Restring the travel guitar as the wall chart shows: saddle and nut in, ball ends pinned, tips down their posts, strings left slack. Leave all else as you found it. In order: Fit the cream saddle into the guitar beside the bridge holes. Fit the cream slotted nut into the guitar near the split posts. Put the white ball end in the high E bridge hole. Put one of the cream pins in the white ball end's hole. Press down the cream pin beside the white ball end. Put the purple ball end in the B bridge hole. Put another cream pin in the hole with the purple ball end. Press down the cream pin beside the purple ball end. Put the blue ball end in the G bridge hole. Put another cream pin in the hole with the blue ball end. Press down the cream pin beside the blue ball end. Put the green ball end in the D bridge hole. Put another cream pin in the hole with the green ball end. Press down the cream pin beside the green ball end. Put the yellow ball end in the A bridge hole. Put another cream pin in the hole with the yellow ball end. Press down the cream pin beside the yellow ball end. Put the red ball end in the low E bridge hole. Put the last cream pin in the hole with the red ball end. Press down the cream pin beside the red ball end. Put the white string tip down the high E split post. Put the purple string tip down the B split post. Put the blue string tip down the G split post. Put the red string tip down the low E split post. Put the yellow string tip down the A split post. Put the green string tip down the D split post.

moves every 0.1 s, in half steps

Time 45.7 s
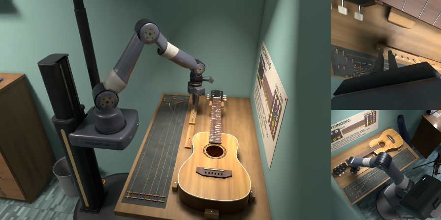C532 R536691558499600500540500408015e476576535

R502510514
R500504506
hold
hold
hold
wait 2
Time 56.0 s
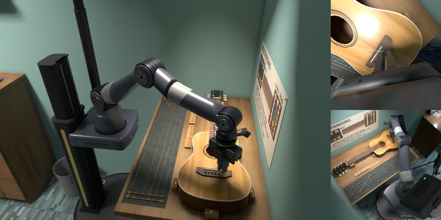C532 R546676416499600500569501427009e481596467

R489496499502440499500
R489498496502440499500
R490500498499450498500
R493504498499464498500
R494508500500478500500
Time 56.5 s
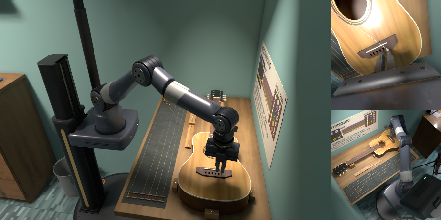C532 R544676416500600501595500468009e480594466

R497512500
R498512501
R498514501
R497516503
R497520503
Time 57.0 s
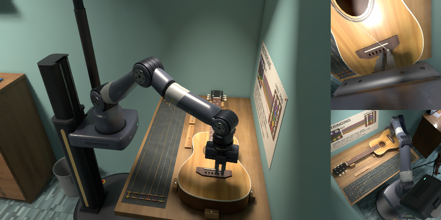C532 R543679415500600501596500472009e480595466

R498522501
R498524501
R498518501
hold
hold
R498506501
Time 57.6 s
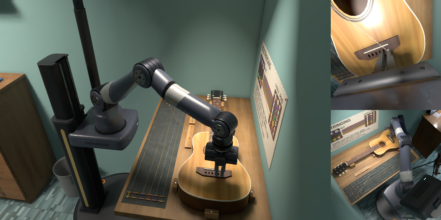C532 R543681416501600501596500472009e480595466

R496498501
R491482502498500501500
R481464503493498501504
R461460507484496503500
R441466513477494507500
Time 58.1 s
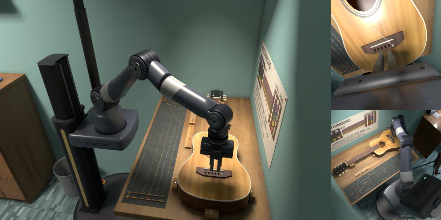C532 R539675416499600495596500474014e477589469

R425472516472492508500
R419476516468492509500
R424486512467494507500
R430500507467496507500
R436512499465498508500
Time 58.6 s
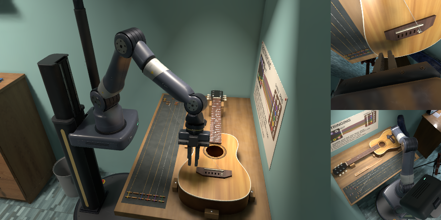C532 R517671419493592463598500480014e464571482

R444520495465500508500
R445524494464500507500
R445524494464500507500
R446522495465500508500
R446522495465500508500
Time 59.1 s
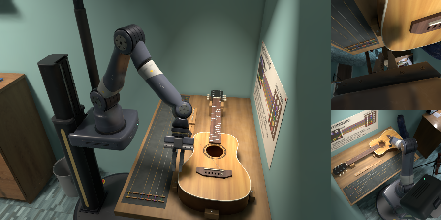C532 R504677418487576437598500480014e463569486

R446522495464500507500
R446522495464500507500
R446522495464500507500
R451524494468500506500
R462528495477500504500
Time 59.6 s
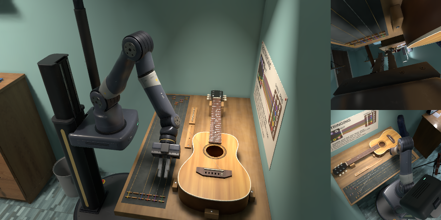C532 R489684416484550415598500481014e471575483

R468536496486500502500
R473540496493500501500
R479540497
R485532497
R490518498
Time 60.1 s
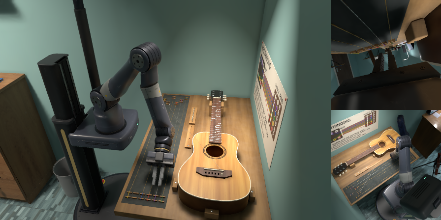C532 R483694415484546412598499481014e478584477

R496508498
hold
hold
hold
R496504495
R495508488500500500496
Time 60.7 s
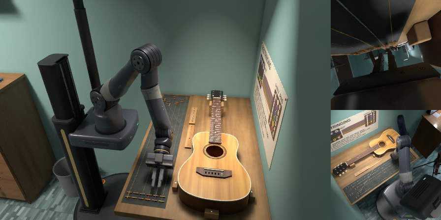C532 R483696414484546413598499481012e478585476

R495512481
R493516477
R495516478
R496514483
R498510491
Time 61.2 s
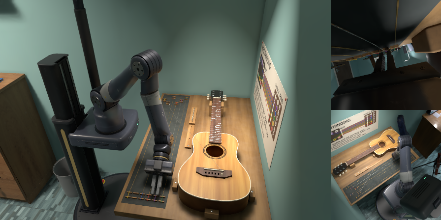C532 R482700409483546413598499481009e478589470

R499506496
R499502498
hold
R498500501500500500491
hold
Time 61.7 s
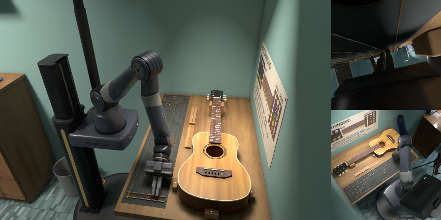C532 R482700409484545412598499481002e479590470

hold
hold
hold
hold
R498492501
R500482503
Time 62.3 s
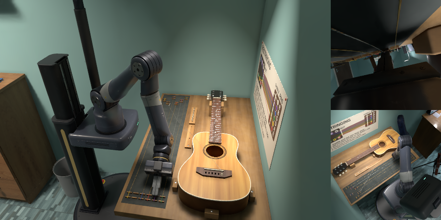C532 R482699409483546413598499481001e479590470

R504464507505502496500
R507444515509504492500
R511424522515508490500
R516412526518510487500
R520406527521510485500
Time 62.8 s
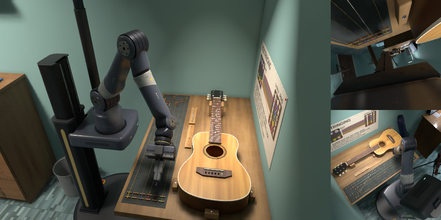C532 R484683413483555419597494476001e466573481

R520404527521510485500
R518406527521510485500
R520406527521510485500
R520406527522512486500
R523412528524512485500
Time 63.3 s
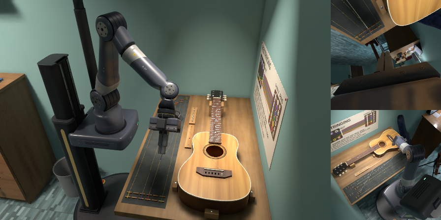C532 R491654422485575435592486463001e446559497

R528432524524512485500
R533452517526512484500
R540474511527512482500
R546488508527514482500
R548494507527514482500
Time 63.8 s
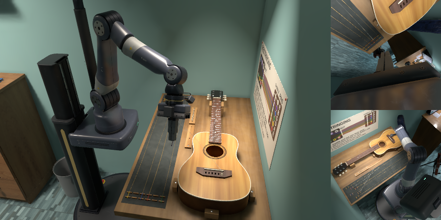C532 R502645426492590457584483448001e443558498

R549494508527514480500
R549494508527514480500
R550492507527514482500
R549494506527512482500
R549498506527512480500
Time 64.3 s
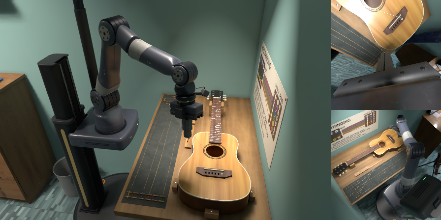C532 R516643428505598482573484434001e449562491

R548510501527514480500
R547526494529514481500
R547546484529514481500
R546562477527514480500
R546568474526514481500
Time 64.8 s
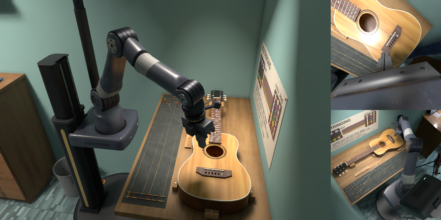C532 R529655424522597507561491421001e457570478

R546570474526514481500
R545568475526514481500
R540562476523512481500
R531554481518510485500
R522544489511506491500
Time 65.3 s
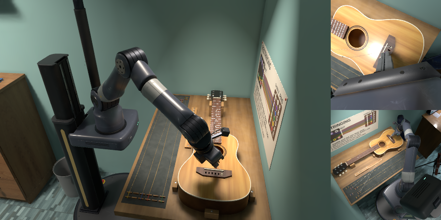C532 R540672418538590523552500414001e466584463

R513528494505502496500
R504514499
R501504502
hold
hold
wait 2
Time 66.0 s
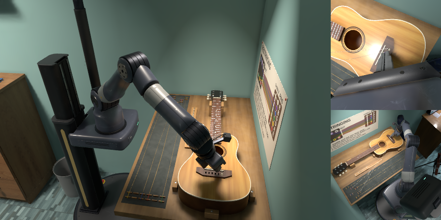C532 R542676418539589524551501414001e468587461

R498502501
R498506501
R498510501500500497500
R498510501
R497508500
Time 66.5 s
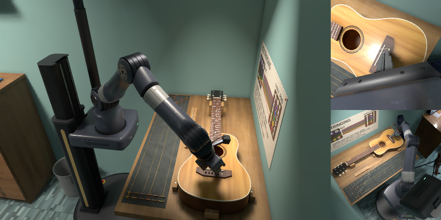C532 R542678418540589524551500414001e468588461

R498508501
R498510501
R498510501
R498512501
R498512501
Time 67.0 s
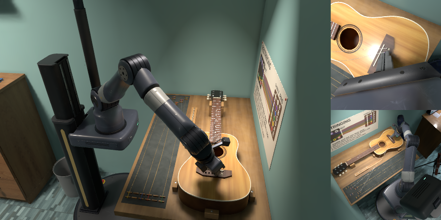C532 R542680418540588524551500414001e468589460

R498512501
R498514501
R498514501
R498514501
hold
hold
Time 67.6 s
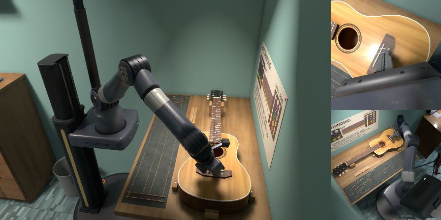C532 R542681418540588524551500414001e469589460

R500500500500500500500
hold
hold
hold
R498498501
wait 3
R498498501500500500510
R498498501500500500507
hold
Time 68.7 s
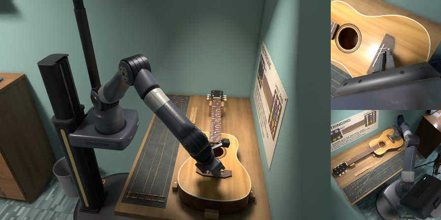C532 R542681418540588524551500414005e469589460

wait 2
R498496501
R498490501500500503500
R498476504
R496462511498502504510
R496460529493504511500
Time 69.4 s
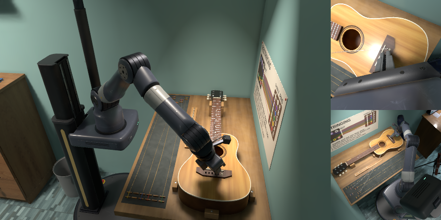C532 R542677419538589524551501414006e468587462

R497464549490506519500
R499472567488506523500
R496480579488506523500
R494492589490504519500
R492500596493504514500
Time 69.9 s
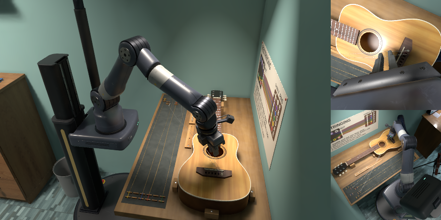C532 R541671437521597512546501411015e468576477

R488506601496502508500
R488510604497502505500
R490512603497502505500
R490512603498500507500
R490510603498500507500
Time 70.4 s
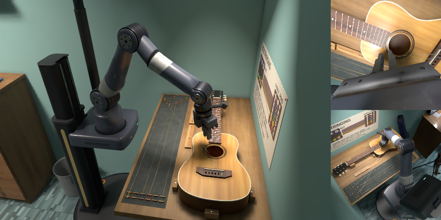C532 R539674466515599508544501410015e466569492

R490510603498502507500
R488510604500502506500
R490510603498502504500
R490512603497502505500
R491512604498502507500
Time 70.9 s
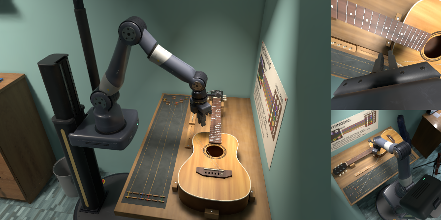C532 R537676492510599505542500409015e465566505

R490510606498502507500
R490510603498500507500
R490512603500500506500
R490512603500502506500
R488510601498502504500
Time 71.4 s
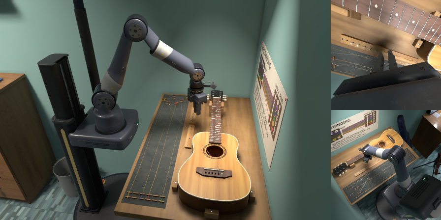C532 R534680523504600502541500409015e467567517

R492512599497502505500
R495516588
R497520574501500504500
R500524555
R505528546
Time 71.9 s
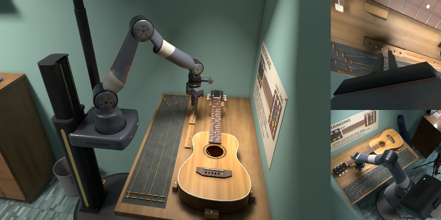C532 R533685546500600500540500408015e471571528

R505530537
R504528533
R502520524
R500510516
R501504507
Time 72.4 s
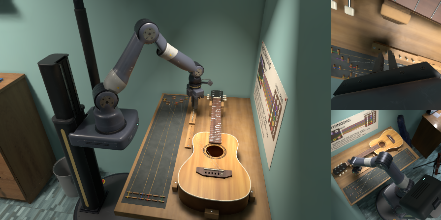C532 R534692555500600501540501408015e476575533

hold
hold
R497498497
hold
hold
R497498497
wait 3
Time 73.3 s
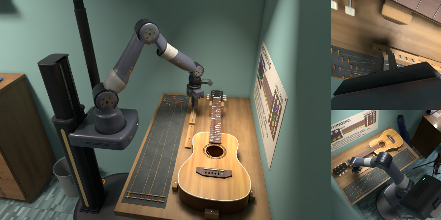C532 R534692555500600501540501408015e476575533

R499502496
R499508496500500500497
R499514498
R499514498
R499510498
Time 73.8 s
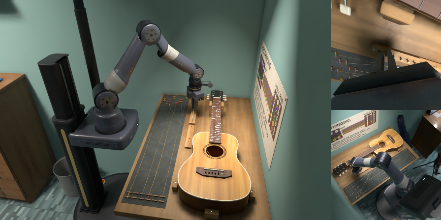C532 R534695554500600501540501408012e477577533

R499506498
R499502498
hold
R499498498499500498488
hold
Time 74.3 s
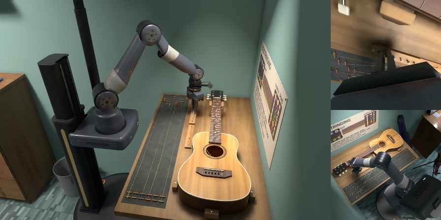C532 R535696554500600500540500408010e478577534

hold
hold
hold
hold
R499488498
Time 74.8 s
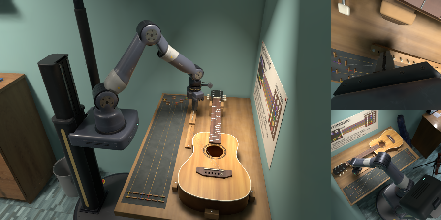C532 R535696554500600500540500408006e478577534

R497476497
R497458490
R499442480
R498432460501500502500
R499428440
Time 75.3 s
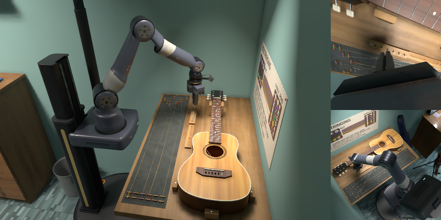C532 R534682548500600501540501408005e471571529

R501436423
R500448413
R504466405
R507480397
R508490394
